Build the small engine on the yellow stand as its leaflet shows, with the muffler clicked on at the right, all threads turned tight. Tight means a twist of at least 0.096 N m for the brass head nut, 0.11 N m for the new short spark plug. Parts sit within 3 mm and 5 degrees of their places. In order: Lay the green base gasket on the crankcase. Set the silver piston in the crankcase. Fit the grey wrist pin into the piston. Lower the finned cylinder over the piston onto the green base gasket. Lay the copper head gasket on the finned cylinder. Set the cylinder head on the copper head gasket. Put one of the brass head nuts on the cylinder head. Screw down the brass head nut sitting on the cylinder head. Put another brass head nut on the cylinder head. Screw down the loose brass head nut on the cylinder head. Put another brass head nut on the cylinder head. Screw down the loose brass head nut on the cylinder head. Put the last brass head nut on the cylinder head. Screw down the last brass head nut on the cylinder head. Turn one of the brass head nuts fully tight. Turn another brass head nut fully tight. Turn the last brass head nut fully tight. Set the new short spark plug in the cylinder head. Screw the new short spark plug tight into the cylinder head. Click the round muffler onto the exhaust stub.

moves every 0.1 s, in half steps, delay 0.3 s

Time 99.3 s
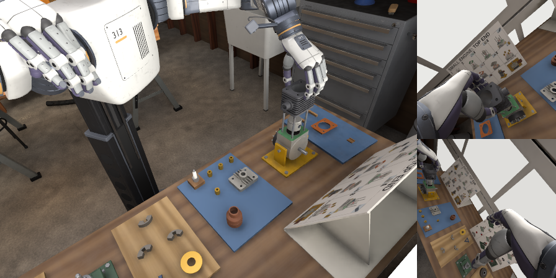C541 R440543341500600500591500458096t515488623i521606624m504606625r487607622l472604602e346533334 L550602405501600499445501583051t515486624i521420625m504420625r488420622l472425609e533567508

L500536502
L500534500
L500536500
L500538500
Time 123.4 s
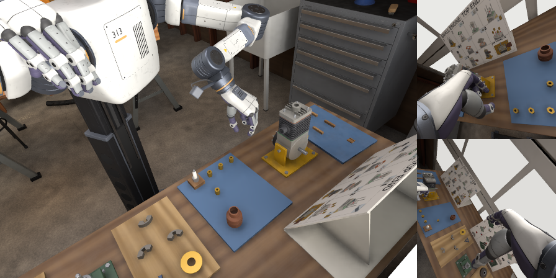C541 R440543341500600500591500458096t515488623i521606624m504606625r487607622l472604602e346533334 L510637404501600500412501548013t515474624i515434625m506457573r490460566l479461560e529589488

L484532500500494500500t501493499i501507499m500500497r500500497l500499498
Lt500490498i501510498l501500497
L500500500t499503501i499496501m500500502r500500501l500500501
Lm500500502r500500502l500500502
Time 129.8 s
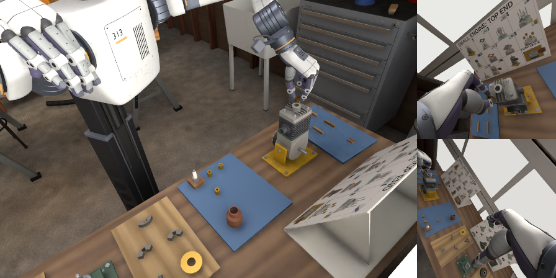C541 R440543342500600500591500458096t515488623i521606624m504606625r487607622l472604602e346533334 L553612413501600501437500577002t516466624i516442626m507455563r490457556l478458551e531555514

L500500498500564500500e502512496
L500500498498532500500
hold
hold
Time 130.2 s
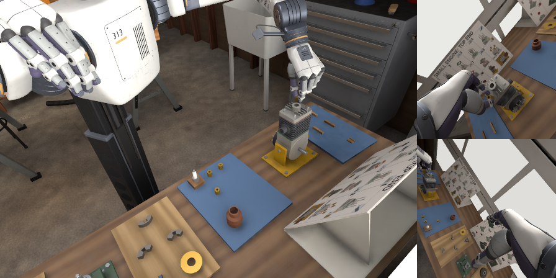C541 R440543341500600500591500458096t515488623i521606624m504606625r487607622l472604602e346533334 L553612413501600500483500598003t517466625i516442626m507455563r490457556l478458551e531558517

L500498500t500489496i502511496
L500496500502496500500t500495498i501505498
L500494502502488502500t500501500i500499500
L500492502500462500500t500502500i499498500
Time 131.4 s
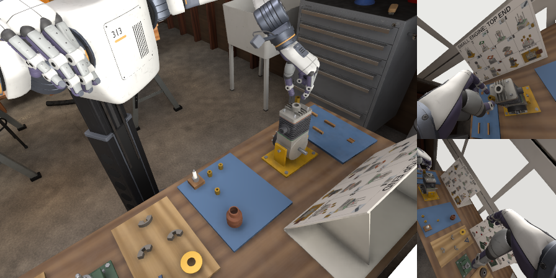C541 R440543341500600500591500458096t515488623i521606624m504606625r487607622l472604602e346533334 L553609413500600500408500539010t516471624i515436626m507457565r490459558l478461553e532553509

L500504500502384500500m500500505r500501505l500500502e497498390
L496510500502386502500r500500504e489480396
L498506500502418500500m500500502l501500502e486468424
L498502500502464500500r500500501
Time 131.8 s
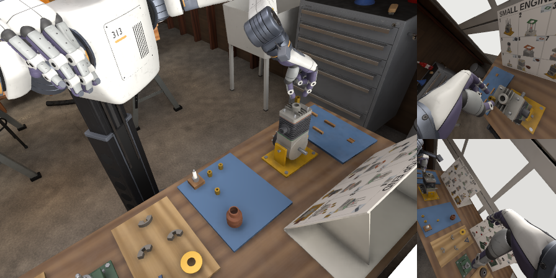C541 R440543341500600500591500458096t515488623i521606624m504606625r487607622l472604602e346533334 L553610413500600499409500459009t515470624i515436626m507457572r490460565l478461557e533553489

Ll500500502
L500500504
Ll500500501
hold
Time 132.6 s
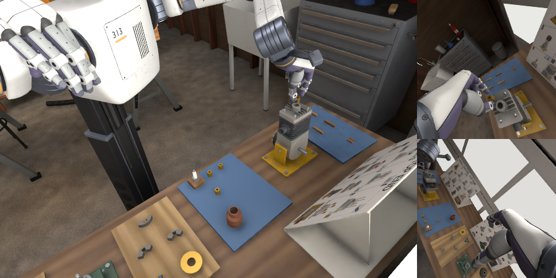C541 R440543341500600500591500458096t515488623i521606624m504606625r487607622l472604602e346533334 L553611413500600500422500437007t515469624i516437626m507457574r490460566l479461559e532549479

L498502498500504500500t500495498i501508497r500500499e498488500
L498502498500506500500t501489496i502513495m500500497r500500497l501500498e498488500
L498502498500524500500t501485495i502516494
L500500500500564502500m500500497r500500497l501500497
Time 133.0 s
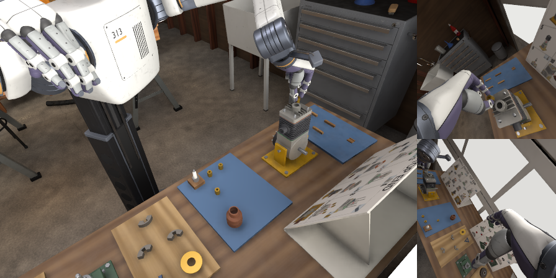C541 R440543342500600500591500458096t515488623i521606624m504606625r487607622l472604602e346533334 L553611413500600500421500438002t515466624i516441626m507457574r490460566l479461559e531546478

L500500500500598502500t502487496i503516494m500500497r500500497
L500502500500614500500m500500497r500500497l501500497
L500502500498616500500t502487496m500500497r500500497
L500500500498616500500
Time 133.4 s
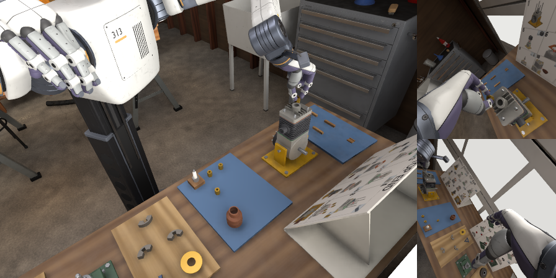C541 R440543341500600500591500458096t515488623i521606624m504606625r487607622l472604602e346533334 L553611413500600501404500473001t515465624i516442626m507457570r490460562l479461556e532544488

L500502500500610500500m500500497r500499497l500500498e492512592
L500502500500600500500
L500502500500590502500m500500497l500499498
L500502500498584502500
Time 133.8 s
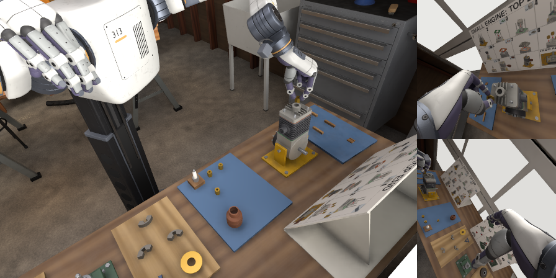C541 R440543342500600500591500458096t515488623i521606624m504606625r487607622l472604602e346533334 L553611413500600501419500559001t515465624i516442626m507456566r491460558l479461553e531546508

L502502500498580502500m500499498r499499499l500499499
L502500500498576500500e502524506
L502500500498558500500
L500500498498530498500i502515495m500499499r500499499l500499499
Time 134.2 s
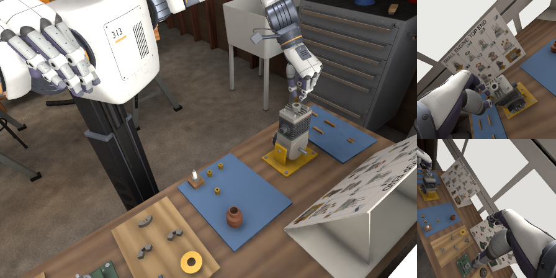C541 R440543342500600500591500458096t515488623i521606624m504606625r487607622l472604602e346533334 L553611413500600500459499591001t515465624i516442626m507456564r490459557l479460552e530550516

hold
hold
L502500500500498500500t501487496i502513495r500499500l500499500
L502500500502496500500t500494498i501507498
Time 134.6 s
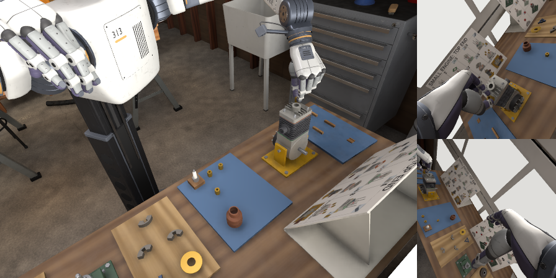C541 R440543342500600500591500458096t515488623i521606624m504606625r487607622l472604602e346533334 L553611413500600499484501599002t516466624i516442626m507455563r490458556l478459551e530553516

L502498502502488500500t500501500i500499500r500501500l500501500
L500496500500464500500t500502500i500498500r500501500l500501500
L500494502500438500500t500504500i499496500
L498494500500424500500t500504500i500496500
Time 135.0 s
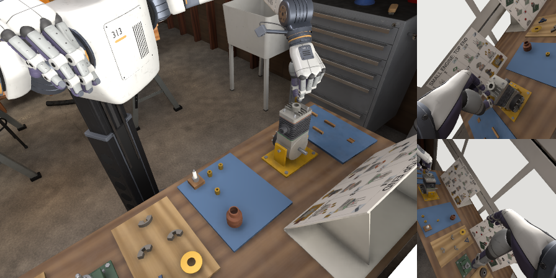C541 R440543341500600500591500458096t515488623i521606624m504606625r487607622l472604602e346533334 L553611413500600500481500598004t516467624i516442626m507455562r490458556l478458551e530552516

L498494500500416500500t500502500
L500496498500410500500i500498500m500502503r500501504l501502502
L502498496500402500500m500503505l501501505
L500500496500392500500m500501505r500501507e510486418
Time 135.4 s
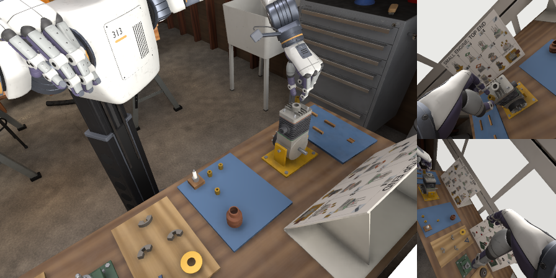C541 R440543342500600500591500458096t515488623i521606624m504606625r487607622l472604602e346533334 L553610414500600500431500572010t516471624i516437626m507455562r490459556l478459551e530547514

L500500498500384500500m499500504l500500503
L500500500500382500500r500500504l500500502e503494392
L498504500502384500500m499498504r500500502l500500502
L498508500502384500500m500499504r500500502e493510392
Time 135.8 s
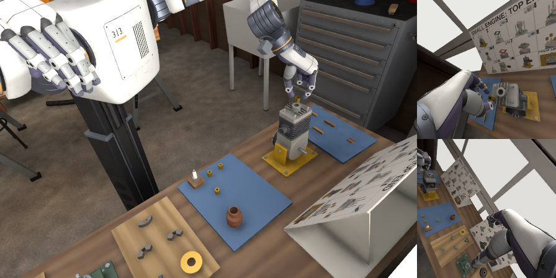C541 R440543342500600500591500458096t515488623i521606624m504606625r487607622l472604602e346533334 L553610413500600499401500514009t516471624i515436626m507457568r490460563l478460556e532544499

L498508500502408500500m500499503l500500502e490504418
L498506500502450502500m500500502e491496454
hold
Lm500500501l501501501
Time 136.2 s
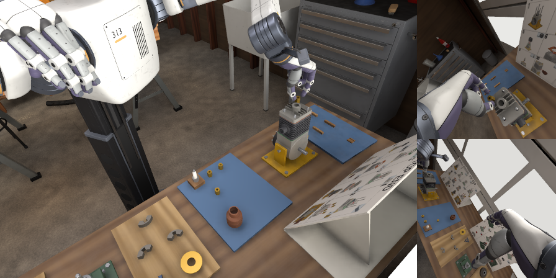C541 R440543341500600500591500458096t515488623i521606624m504606625r487607622l472604602e346533334 L553611413501600500421500439010t516471624i515436626m506456572r490460566l478460559e531545480

Lm500501501
hold
hold
L500502498
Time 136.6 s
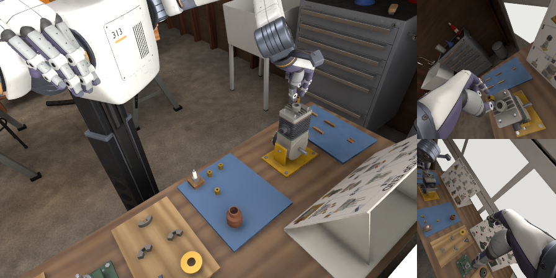C541 R440543342500600500591500458096t515488623i521606624m504606625r487607622l472604602e346533334 L553611414500600500423500437010t516471624i515436626m506456574r490460566l479461560e531545478

hold
L500500500
hold
hold
L500502500t499495500i500507500
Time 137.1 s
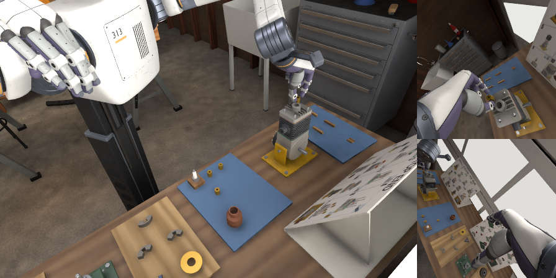C541 R440543341500600500591500458096t515488623i521606624m504606625r487607622l472604602e346533334 L553611413500600500423500437009t516471624i515436626m506457574r490460566l479461560e531545478

L500504500500502500500
L500504500500504500500t500495500i501508499
L498502500500504500500t500496500i500502499
L498502498500506500500t500497499i501507498
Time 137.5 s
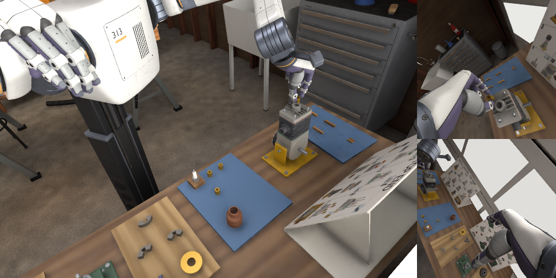C541 R440543341500600500591500458096t515488623i521606624m504606625r487607622l472604602e346533334 L553611413500600500422500437003t515467624i515440626m506457574r490460566l479461560e531545478

L498502498500514500500t501492497i502512496m500500498r500499498l500499498
L500502500500550500500t501488495i503518494m500500497r500500497l501500497
L500500500500590500500t501487496i503518494m500500497l501500497e506484572
L500500500500612500500m500500497r500500497l501500497
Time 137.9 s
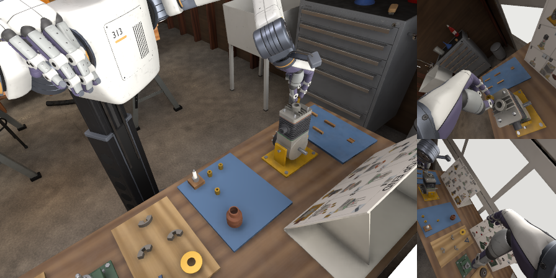C541 R440543341500600500591500458096t515488623i521606624m504606625r487607622l472604602e346533334 L553612413500600500417500444001t515465624i516441626m506457573r490460565l479461559e531545479

L498500500498614500500m500500497r500500497
L498502500498614500500m500500497r500500497l500500498e497506604
L500502500500614500500m500500497r500500497l500500498
L500500500500604500500e490504576
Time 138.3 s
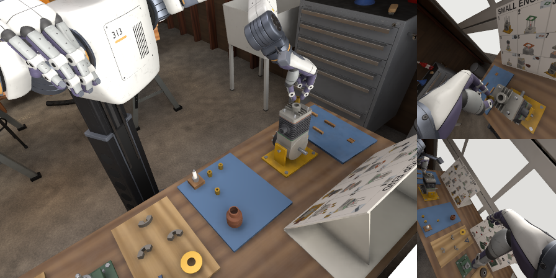C541 R440543342500600500591500458096t515488623i521606624m504606625r487607622l472604602e346533334 L553611413500600501400500508002t515466624i516442626m506456570r491460562l480461555e532543496

L500502500500592502500t502486495m500500497r499499497l500499498e491502556
L500502500498584502500
L502500500498578502500m500500497
L502500500498576500500m500499498r500499499l500499499
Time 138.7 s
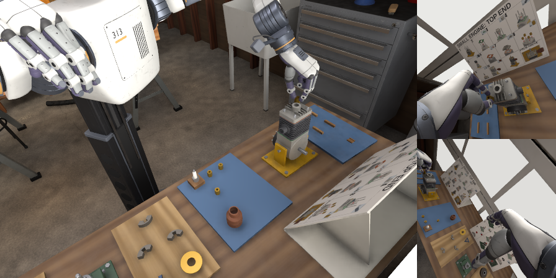C541 R440543342500600500591500458096t515488623i521606624m504606625r487607622l472604602e346533334 L553612413500600501432499573002t515466624i516442626m506456566r490460558l479460553e530544512

L502500500498568500500
L502500500498540500500
L502500500500514500500i503515495m500500499r500499499l500499499
hold
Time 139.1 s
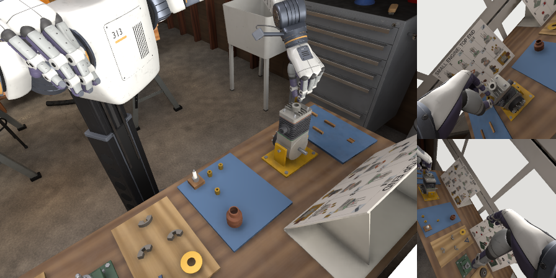C541 R440543342500600500591500458096t515488623i521606624m504606625r487607622l472604602e346533334 L553612413500600500478500598002t516467624i516443626m506455564r490459557l478459552e530549515

hold
hold
hold
hold
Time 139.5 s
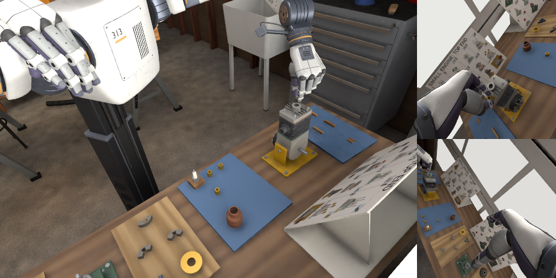C541 R440543341500600500591500458096t515488623i521606624m504606625r487607622l472604602e346533334 L553611413500600500484500599002t516467624i517443626m506455563r490458556l478458551e530551515

hold
L502500502500496500500t500490497i500510496r500499500
L502498502500488500500t500498499i500502499r500499500
L500496502500466500500t500502500i500499500r500501500
L500494502500442500500t500504500i501497500r500501500e496474500
L500492502502428500500t500505500i500493500m500500501r500501501l500500501
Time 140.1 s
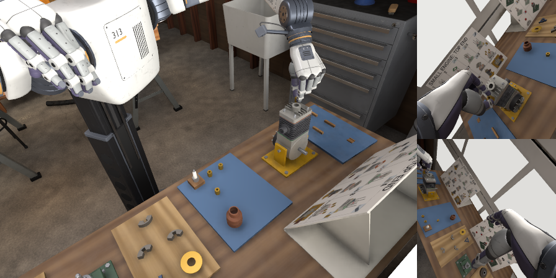C541 R440543341500600500591500458096t515488623i521606624m504606625r487607622l472604602e346533334 L553611413500600500478500598004t516467624i517442626m506455563r490457556l478458551e530550516

L500494500500418500500t500503500i499493499m500501505r500501504l500502504
L500496498500414498500t499500500i498496499m500500506l500501503
L500498496500406498500t500499500i499500499m500500506r500501506l500501504
L500498496500396500500l500500503
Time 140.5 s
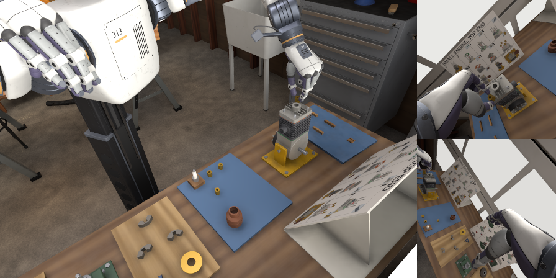C541 R440543342500600500591500458096t515488623i521606624m504606625r487607622l472604602e346533334 L553610414500600501438499579011t515472624i517436626m506456564r490459558l478459552e530545514

L500500498500386500500t500499500r500500504l500500503e507486404
L500502500500382500500m500500502r500500503l501501503
L498504500502382500500m500500502l501501503e499500392
L498508500502384502500m500500502l501501502
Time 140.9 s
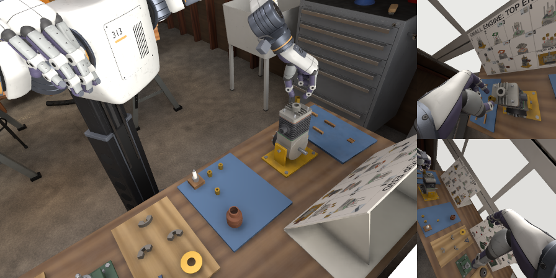C541 R440543342500600500591500458096t515488623i521606624m504606625r487607622l472604602e346533334 L554610413500600499400500509010t515471624i516435625m506456570r490460564l478460557e531542500

L498506498502400500500m500500502e492514412
L498506500502442500500
Lm500500502
hold
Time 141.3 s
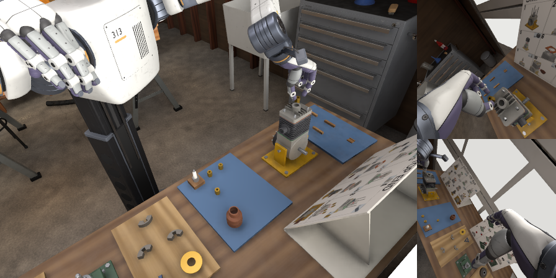C541 R440543341500600500591500458096t515488623i521606624m504606625r487607622l472604602e346533334 L554611413501600500420501439009t515470624i516435625m507456573r490460566l479461559e531544480

hold
hold
hold
L498502496
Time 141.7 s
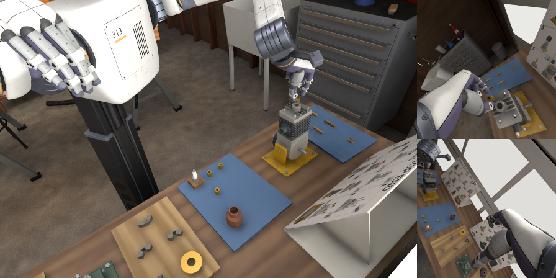C541 R440543342500600500591500458096t515488623i521606624m504606625r487607622l472604602e346533334 L553611414501600500422501437009t515470624i516435625m507456574r490460566l479461559e531544478

hold
L498500500
hold
hold
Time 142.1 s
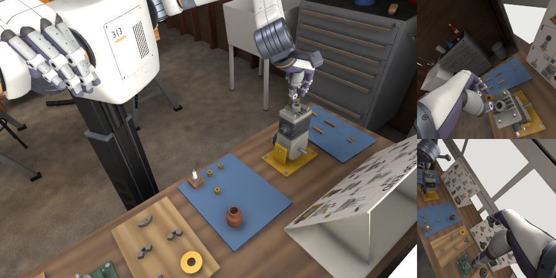C541 R440543341500600500591500458096t515488623i521606624m504606625r487607622l472604602e346533334 L553611413501600500422501437009t515470624i516435625m507456574r490460566l479461559e530544478

L500502500t500497500i500502500
L500504500t500496500i500503500
L500504500500502502500t500496500i500503500
Lt500496500i500504500
L500500500500506500500t500496500i500504500
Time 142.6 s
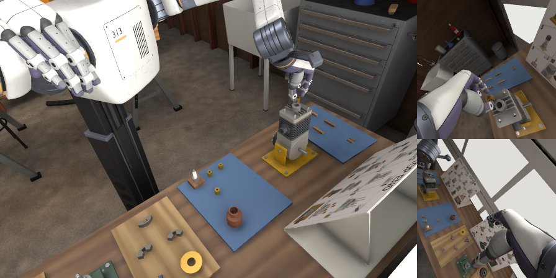C541 R440543341500600500591500458096t515488623i521606624m504606625r487607622l472604602e346533334 L553611413501600500422501437006t515468624i516437625m507456574r490460566l479461559e531545478

L500500500500516500500t500501500i499500500
L500500500500552500500t500495498i500504498m500500499
L500500500498588500500t501490496i502510496m500500497r500500497l500500497e506484574
L500500502498610500500t501487495i502514495
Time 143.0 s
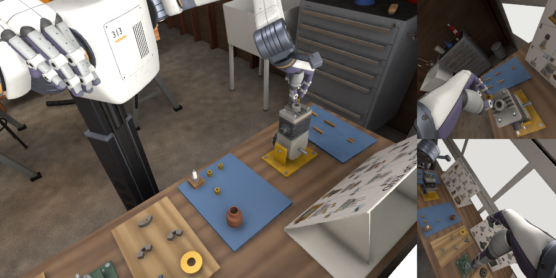C541 R440543341500600500591500458096t515488623i521606624m504606625r487607622l472604602e346533334 L553612413500600500420500440003t515466625i516439626m507456574r490460566l479461559e531545479

L500498502498616500500m500500497r500500497l501500497e501494604
L502498500500614500500t501488496i502512496m500500497r500500497l501499498
L502498500500612500500m500500497l501499498e494510594
L502498500498602500500m500500497r500500497l500500498e490506578
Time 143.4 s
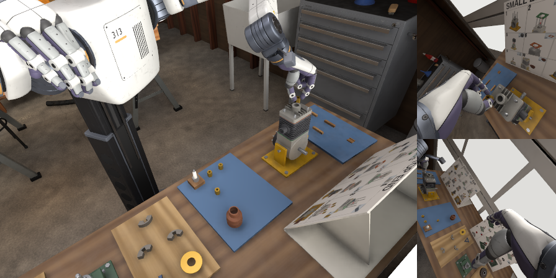C541 R440543342500600500591500458096t515488623i521606624m504606625r487607622l472604602e346533334 L553612413500600500400500508001t516465624i516440625m507456571r491460563l479461557e532543496

L502498500498594500500t500487496m500500497r499500497l500500498e488498558
L502500500498584500500
L502498498498578500500m500500497r500499498l500499498
L502498498498572502500
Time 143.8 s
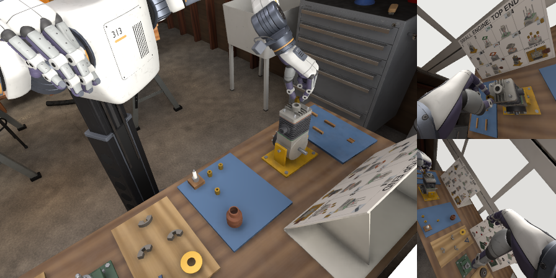C541 R440543342500600500591500458096t515488623i521606624m504606625r487607622l472604602e346533334 L553612413500600501426499567002t516465624i516441625m507456568r491460560l479460554e530543512

L504498498498566502500m500500497l500499498
L502498498498540500500r499499499
L502498498500516500500
hold
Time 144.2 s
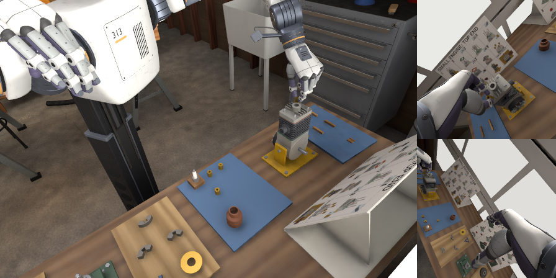C541 R440543342500600500591500458096t515488623i521606624m504606625r487607622l472604602e346533334 L553612413500600500477500597002t516465624i516441624m507456564r491459557l479459552e530549516

Li502510497m500499499r500498499
Lt500490497i501507498r500499499
L502498498500494500500t500497499i500502499m500501500r500501500
L502496498500484500500t500501500i500499500m500501501
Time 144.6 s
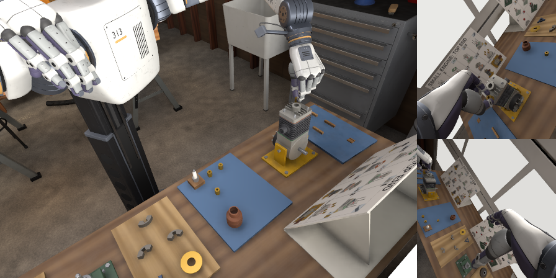C541 R440543342500600500591500458096t515488623i521606624m504606625r487607622l472604602e346533334 L553612413500600500485500599002t516465624i516441625m507455563r490458556l478459551e530550516

L502494498500462500500t500502500i500498500
L500494500500440502500e496474500
L498494500500426502500i499500500
L498496500500420500500t500501500m500500501r500500501l500500501
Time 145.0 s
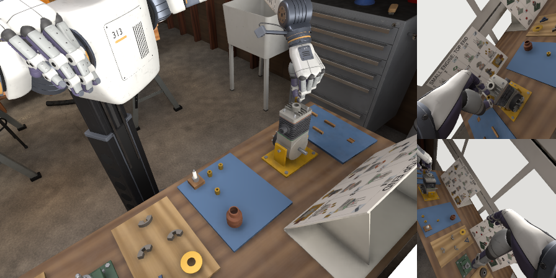C541 R440543342500600500591500458096t515488623i521606624m504606625r487607622l472604602e346533334 L553611413500600500472500596005t516468624i516440625m507456563r490459557l478459551e530547516

L500496498500414498500t499502500i499499500m500502504r500502503l500501501
L500498498500404500500i500498500m499501507r500501506l501502505
L500500498500394500500m499499505r500500504l500501504
L500500498502386500500i500499500m500500503r500500503e507488402
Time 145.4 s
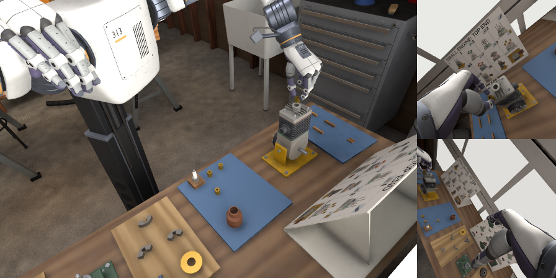C541 R440543342500600500591500458096t515488623i521606624m504606625r487607622l472604602e346533334 L553610413500600500432500573005t516468624i516439625m507456564r490459557l478459551e530543511

L502502498502384500500m500500502r500500502l500500502
L500504498502382500500m500500502r500500502e497498390
L498508500502384500500m500500502r500500502l501500502
L498506500502404500500t500501500m500500502r500500502
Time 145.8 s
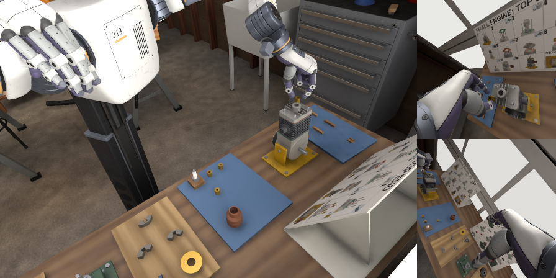C541 R440543342500600500591500458096t515488623i521606624m504606625r487607622l472604602e346533334 L553610413500600499400500507008t515469624i516437625m506457570r490460562l478460556e531541494

L498506502502446502500m500500502r500500502l500500502
hold
Lm500499502
L498500502500500500500
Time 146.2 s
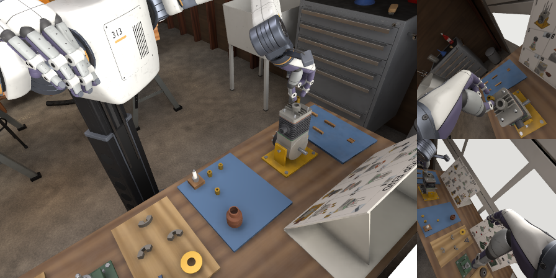C541 R440543341500600500591500458096t515488623i521606624m504606625r487607622l472604602e346533334 L553611413501600500422500438008t515470624i516437625m506457573r490460565l479460558e530544478

hold
hold
L500504498t500496500i500503500
L500506498500502502500
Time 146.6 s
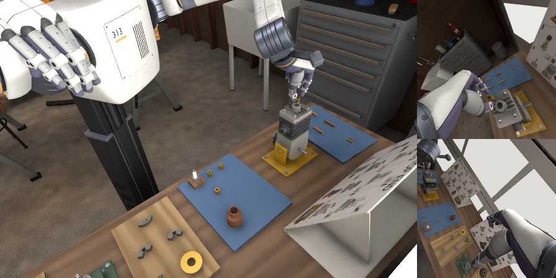C541 R440543342500600500591500458096t515488623i521606624m504606625r487607622l472604602e346533334 L553611414500600500423500437009t515470624i515437625m507456575r490460566l478460559e531544478

Lt500496500i500503500
L500502500500504500500t500496500i500499500
L498500500500506500500i500498500
L498500500500516500500t500499500i500502500
